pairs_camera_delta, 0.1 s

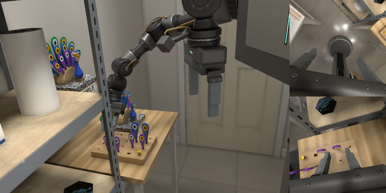R -162 143 1106, -16 98 -15, -92 -10 37, 40. L 126 6 548, 8 92 38, -14 -37 92, 110. Base. Camera 663, -8 -92 -38

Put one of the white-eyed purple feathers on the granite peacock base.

R: position x=-1 y=+7 z=-4 rotation rx=-1.4 ry=-1.3 rz=-1.3 | L: position x=+0 y=+0 z=+0 | base forward=+0 left=+0 turn_left=+0.0
